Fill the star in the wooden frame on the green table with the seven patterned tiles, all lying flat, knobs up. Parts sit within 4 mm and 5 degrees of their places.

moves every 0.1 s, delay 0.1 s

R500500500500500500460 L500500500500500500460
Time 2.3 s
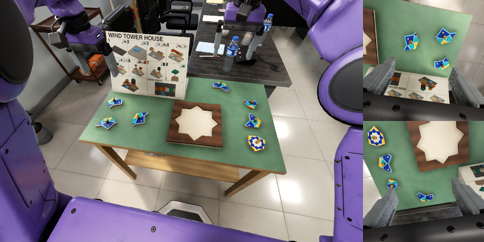C554 R546564360500600500402500518094e562527279 L439573350500600500402500518094e465509271

R506500495500500500460 L497506500500502500460
R514500487500500500460 L493516499500506500460
R526499476 L488530499500511500484
R536499466 L483542498500516500500
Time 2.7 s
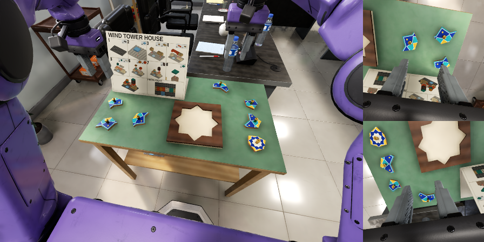C554 R548565357500600500402500518040e564525277 L437576350500600500402500522040e465509271

R544499458 L479551498500519500500
R549499455 L477557498500521500500e488505518
R550499453 L476559498500521500500e486507521
R551500453 L476560498501521501500e484509523
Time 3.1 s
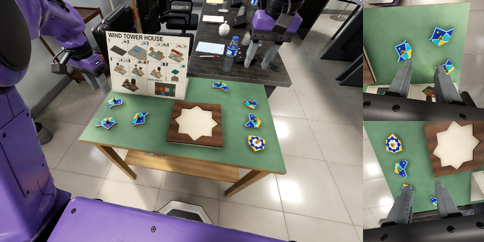C554 R563564344500600501402500518040e574513263 L430594349501600499409501542039e461510276

R548500456 L475559498501522501500e480510524
R543500460 L475559498501522501500
R534499468 L477557498501521500500
R526500476 L479555498500518500500
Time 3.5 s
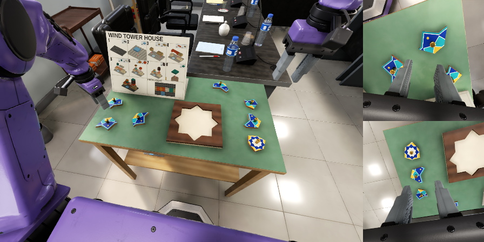C554 R578565329500600501402500518040e584507247 L422613349500600500423500564039e454513284

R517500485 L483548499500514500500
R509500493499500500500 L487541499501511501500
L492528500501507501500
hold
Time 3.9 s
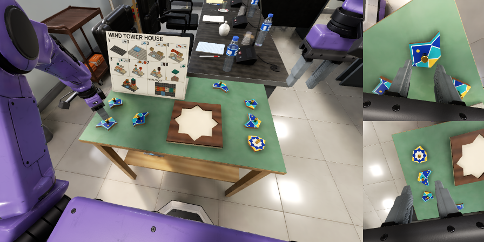C554 R584564324500600500402500518040e588507240 L417630348500600500435501576039e446518292

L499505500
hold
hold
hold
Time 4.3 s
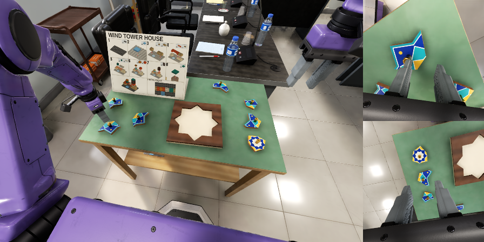C554 R584564324500600500402500518040e588507241 L416632348500600500436500577039e444520294

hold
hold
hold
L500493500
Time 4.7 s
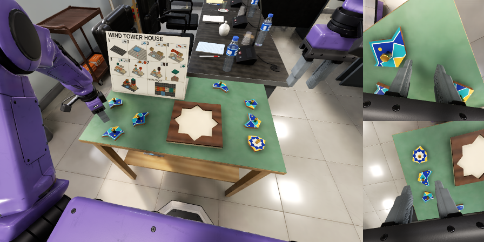C554 R584564324500600500402500518040e588507241 L416632348500600500436500577039e445520294

L501487499
L508488491500502500500e509491489
L516493481500504500500e513489486
L524500472500505500500
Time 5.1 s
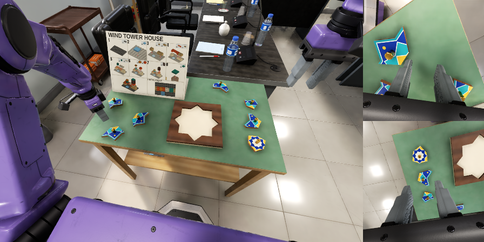C554 R584564324500600500402500518040e589507241 L417629347500600500437500578039e446518292

L527505468500505500500
L525509471500505500500
L519510477500504500500
L511508486
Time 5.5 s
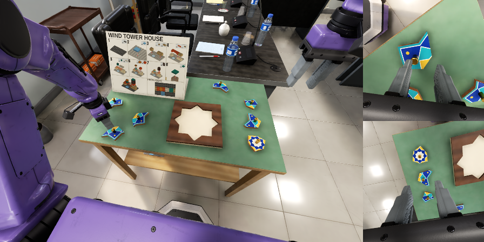C554 R584565324500600500402500518040e588507241 L426631337500600501441499581039e450514286

hold
hold
hold
L501511500
L501521500
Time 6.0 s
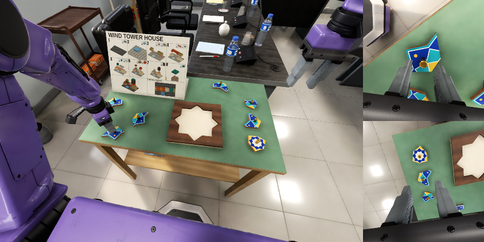C554 R584565324500600500402500518040e588507241 L428632334500600500443499582039e451513285

L500525500
L499520500
L500511500
hold
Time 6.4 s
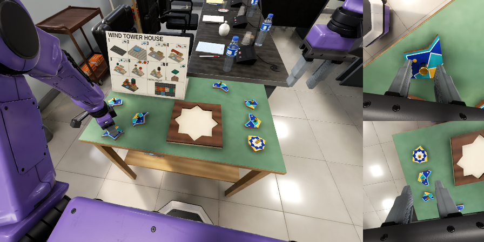C554 R584565324500600500402500518040e588507240 L428639334500600500443500582039e449516289

L501501500
L500500500500500499460
hold
hold
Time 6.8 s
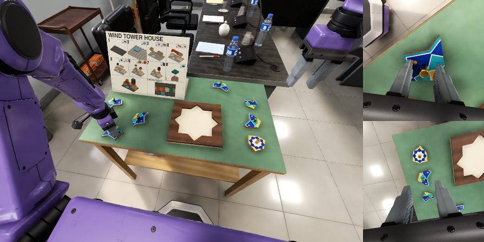C554 R584565324500600500402500518040e588507241 L428640334500600500443500582022e449517290

hold
L500498500
L500490500
L500479500
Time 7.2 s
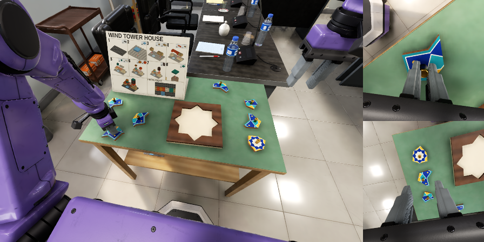C554 R584564324500600500402500518040e588507241 L428640334501600500443500582014e448517290

L500465500e513486478
L500457499e515484474
L500466499e512488479
L500481499e505494489
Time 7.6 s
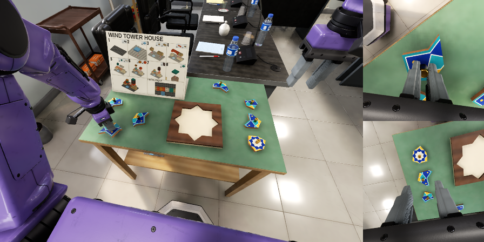C554 R584564324500600500402500518040e589507241 L428631334501600501443500582014e451513284

L500495500e501499497
hold
hold
hold
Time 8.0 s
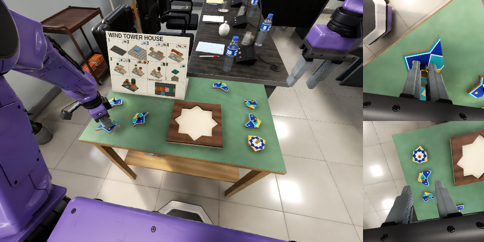C554 R584564324500600500402500518040e589507240 L428626334501600500442500582014e453511281

Le492498499
Le477496496
Le464494493
L500500500500500500500e457496491
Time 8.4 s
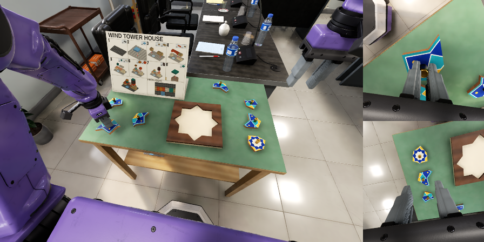C554 R584565324500600500402500518040e588507241 L428626334500600500443500582014e450511281

Le455498491
L500499500e455501491
Le454504491
Le454507491
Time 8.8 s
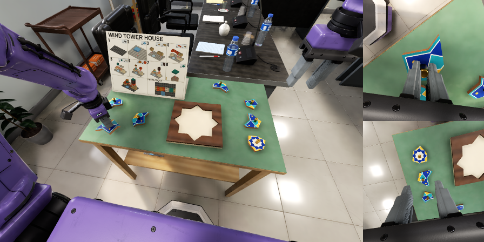C554 R584564324500600500402500518040e589507241 L428626334500600500443500582014e435509278

Le453510491
Le452514492
Le451518492
Le451523492
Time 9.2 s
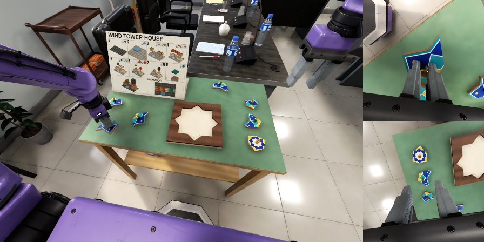C554 R584564324500600500402500518040e589507241 L428626334501600500443500582014e419512275

Le451527491
Le451533492
L507500502500496500500e467526498
L518500504500490500500e491512508
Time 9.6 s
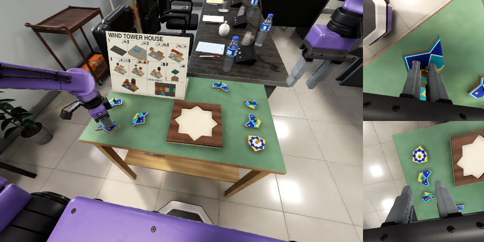C554 R584565324500600500402500518040e588507241 L428626334501600500443500582014e403521272

L534499508500482501500e518495519
L549499510500475501500
L559499513500469500500
L565499513500466499500
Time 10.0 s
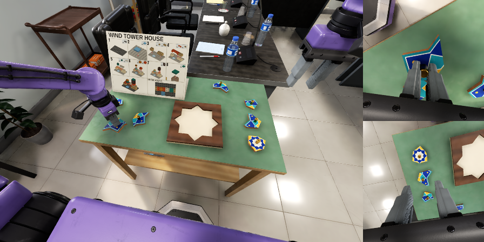C554 R584564324500600500402500518040e589507241 L437626337500600500429500571014e405522277

L567500514500464499500
L568500514500464499500
L568500514500464499500e561497521
L569500514501464499500e560500517
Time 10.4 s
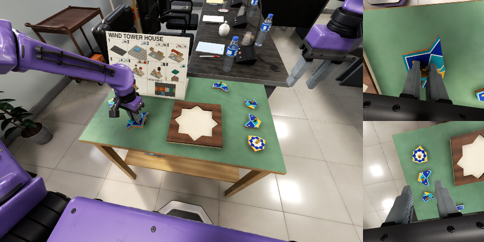C554 R584565324500600500402500518040e589507241 L459626341499600500407500537015e425517287

L568500514501464499500e559504514
L568499514501464499500
L568499514500464499500
L568499514500464499500
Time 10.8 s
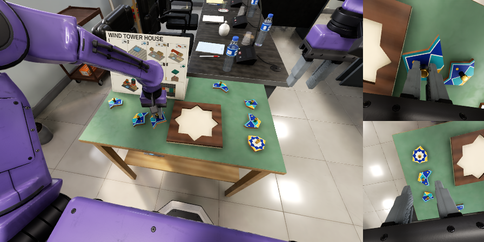C554 R584565324500600500402500518040e588507240 L481626346500600500400500495015e446518292

L568500515500464499500
L568500515501463500500
L568499515501463500500e547527506
L569499514501464499500e537532511
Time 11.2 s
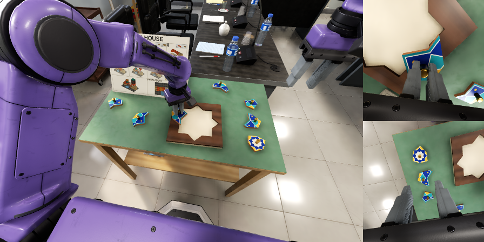C554 R584565324500600500402500518040e588507240 L504626351500600499411499454015e465524294

L564499513501467499500e526534515
L557500512501470499500e521535515
L545503510501475499500e517533514
L534508508501481499500e513531513
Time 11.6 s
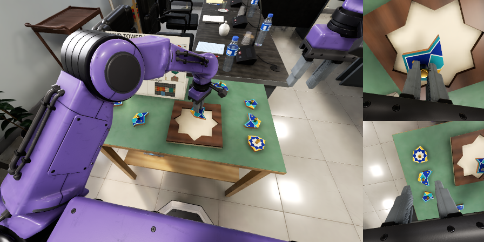C554 R584565324500600500402500518040e588507240 L526626355499600499436499423014e476535298

L522514505500488499500e507526511
L511518503e501521511
L504518501e497515510
L500513501e496509507
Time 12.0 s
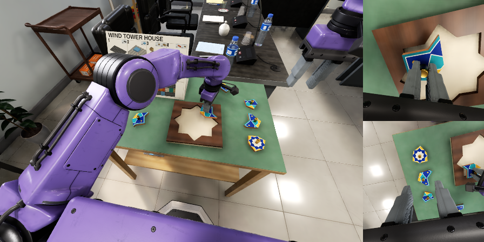C554 R584565324500600500402500518040e588507241 L535630357500600499450500413014e480545302

L500507500501500500500e497505505
hold
hold
hold
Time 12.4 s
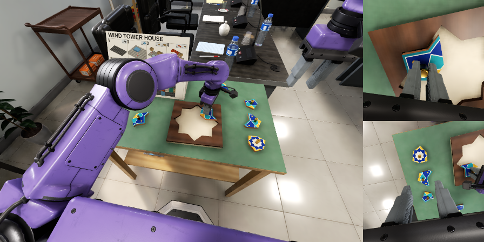C554 R584565324500600500402500518040e588507241 L535634357500600500451500413014e479547304

hold
L499500501
L498501502
L498503502
L499505501
L500506500
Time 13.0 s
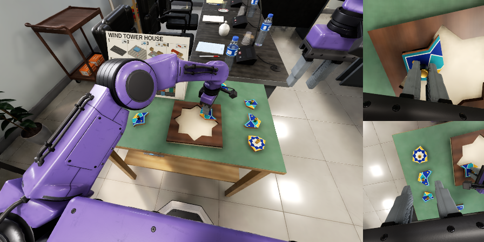C554 R584565324500600500402500518040e588507241 L535634358500600500451500413014e478547304

L500507500
L501506501
L502505502
hold
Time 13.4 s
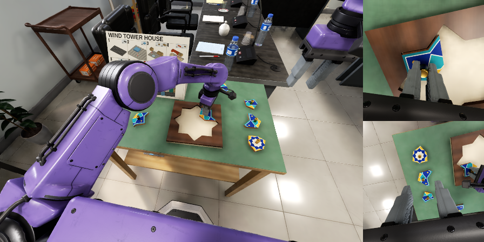C554 R584565324500600500402500518040e588507241 L535636358500600500451500413014e479549305

hold
L501500500
hold
hold
L501500500500500500525
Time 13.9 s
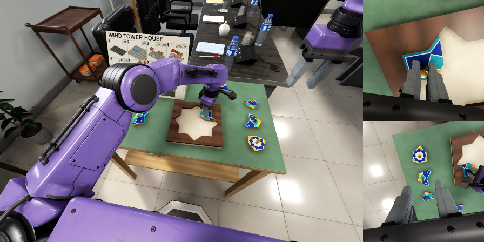C554 R584564324500600500402500518040e588507241 L535637358500600500451500413014e479550305

hold
hold
hold
L500498500
L500487500
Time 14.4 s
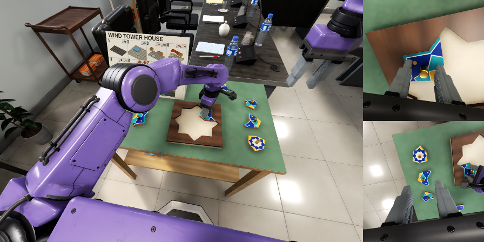C554 R584565324500600500402500518040e588507241 L535637359500600500451500413039e479550305

L498476500
L488474502
L475479505
L458489509
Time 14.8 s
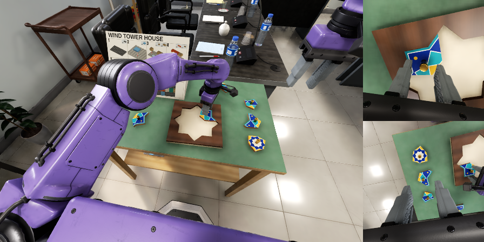C554 R584565324500600500402500518040e588507241 L535631359500600500451500413039e478546304

L446495511499501500500
L437499512e458480506
L434500512499502500500e456483505
L432500513e455486504
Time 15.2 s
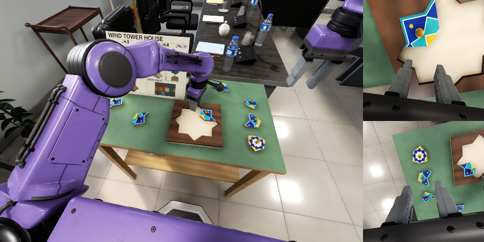C554 R584565324500600500402500518040e588507241 L519629362500600500450500413039e468539305

L432500513500502501500e457489502
L432499513e457491501
L432500513500502500500
L432500513
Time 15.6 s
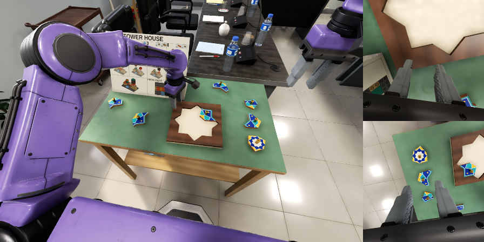C554 R584565324500600500402500518040e588507241 L496628367500600500448500414039e452534306

L432500513
L432500514500501501500
L432500514500502501500e462505498
L432500514e462507498
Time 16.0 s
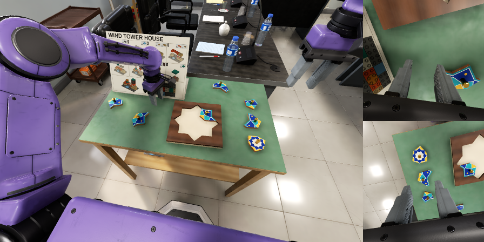C554 R584565324500600500402500518040e589507241 L473629371501600500447500415039e439533305

L432500513e463509497
L432500513500501500500e466510497
L432500513500502500500e468512497
L432500513e471514497
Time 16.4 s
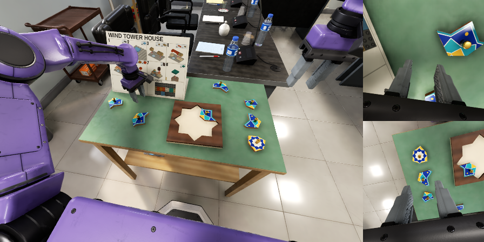C554 R584565324500600500402500518040e589507241 L450629376501600500446500416039e426536304

L433501513500502501500e474516498
L439503512e478518500
L447505510
L460509508
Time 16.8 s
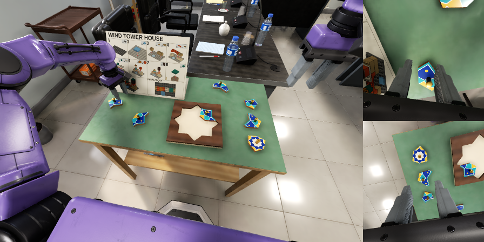C554 R584564324500600500402500518040e589507241 L427629381501600500444500417039e416541304

L471510506
L483508503
hold
L498501500
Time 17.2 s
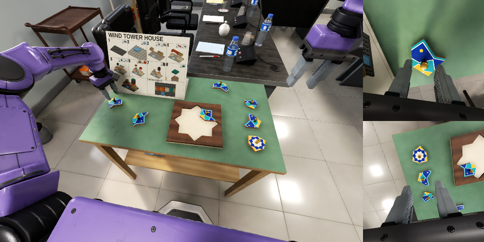C554 R584565324500600500402500518040e589507240 L415632383500600500444500417039e413546305

hold
L500500500500501500500
L500500500
hold
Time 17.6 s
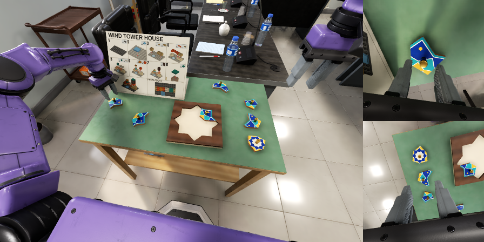C554 R584565324500600500402500518040e588507241 L415632383500600500443500418039e413546305

hold
L501510500
L501521501
L501525501
L500521501
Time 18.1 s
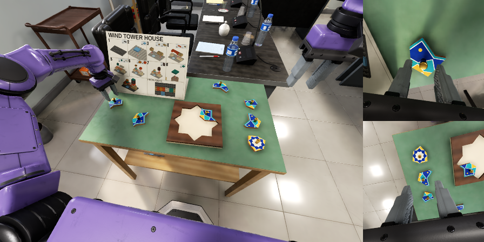C554 R584564324500600500402500518040e588507241 L415635383500600500443500418039e413548306

L500511500
L500505499
hold
L500500500500500500460
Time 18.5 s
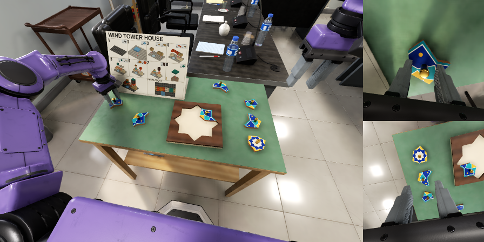C554 R584565324500600500402500518040e588507240 L415640383500600500443500418039e414550307

hold
hold
hold
L500498500
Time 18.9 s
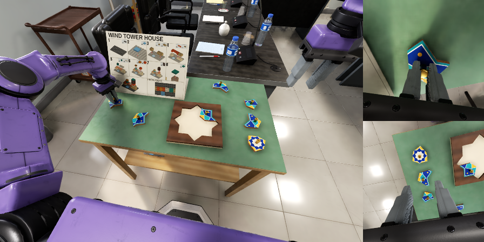C554 R584565324500600500402500518040e588507241 L415640383500600500443500418015e414550307

L500490500
L500479500
L501465500
L500457499e497482490
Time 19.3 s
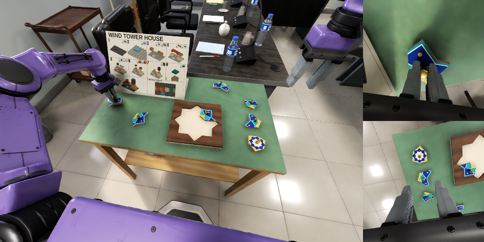C554 R584565324500600500402500518040e589507240 L415636383500600500443500418015e414549306

L500465499e497487492
L500480499
hold
hold
